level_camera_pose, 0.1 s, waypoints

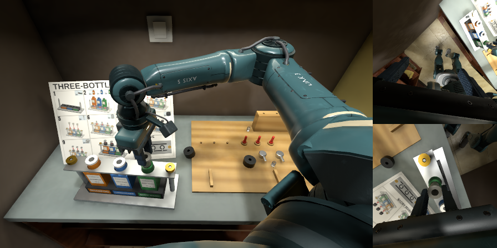R -110 367 291, 0 100 1, -24 1 -97, 30. L -381 8 17, 0 100 0, 82 0 58, 110. Base. Head -35 41. Camera 550, 0 66 75, 100 0 0
R473592323500600501476501403030 L405502254500600500582500558110 B500500500 E500500

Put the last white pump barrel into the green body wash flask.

R473594323500600501476501403025 E501500
